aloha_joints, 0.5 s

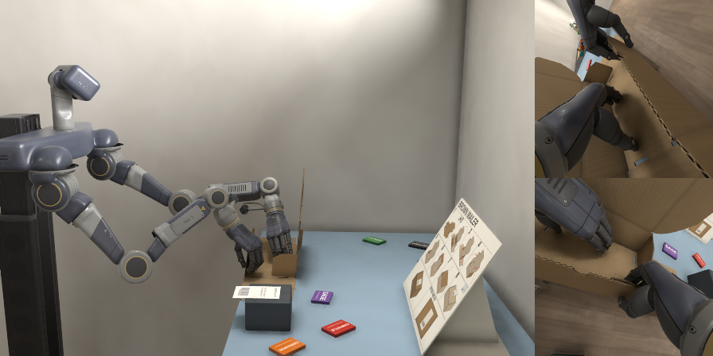R joints -4 46 -24 78 5 -94 43, 583 -41 880, -11 17 -98, 96 -22 -14, 8, tips 13 38 121, 19 61 124, 4 61 122, -13 62 122, -28 65 109. L joints -3 67 8 29 32 -83 -101, 682 80 865, 30 -3 -95, 6 100 -1, 91, tips 11 6 124, 17 -101 125, 4 -98 125, -12 -100 122, -28 -100 105. Torso joints 530. Base. Camera 726 -1709 1486, -5 98 -20, 100 5 -1
[-0.056, 1.169, 0.144, 0.503, 0.553, -1.455, -1.756, 0.94, 0.011, 0.006, 0.124, 0.017, -0.101, 0.125, 0.004, -0.098, 0.125, -0.012, -0.100, 0.122, -0.028, -0.100, 0.105, -0.074, 0.807, -0.419, 1.359, 0.086, -1.639, 0.755, 0.09, 0.013, 0.038, 0.121, 0.019, 0.061, 0.124, 0.004, 0.061, 0.122, -0.013, 0.062, 0.122, -0.028, 0.065, 0.109, 0.530, 0.000, 0.000, 0.000]

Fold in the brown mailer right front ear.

[-0.054, 1.174, 0.139, 0.428, 0.543, -1.421, -1.784, 0.91, 0.015, 0.004, 0.125, 0.021, -0.098, 0.126, 0.004, -0.098, 0.125, -0.012, -0.100, 0.122, -0.028, -0.100, 0.105, 0.019, 0.780, -0.405, 1.408, 0.092, -1.630, 0.649, 0.45, 0.015, 0.016, 0.124, 0.021, 0.076, 0.125, 0.004, 0.076, 0.125, -0.013, 0.077, 0.122, -0.028, 0.079, 0.109, 0.528, 0.000, 0.000, 0.000]
